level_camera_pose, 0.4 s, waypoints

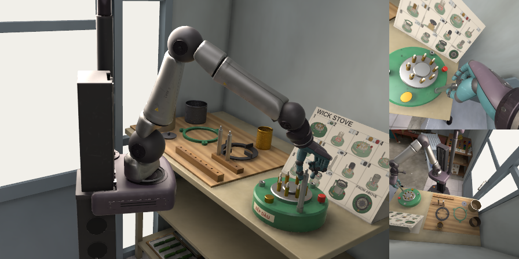R 381 581 1138, -1 100 -1, 91 2 42, 16, tips 17 25 124, 15 67 125, 6 44 74, -10 40 66, -22 39 59. Base. Camera 776, 2 37 93, 100 -6 0
R595645535499600499591502542016t500500500i500500500m500500500r500500500l500500500 B500500500

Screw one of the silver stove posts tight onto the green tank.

R595645535500600500511500599013t497503500m500499500
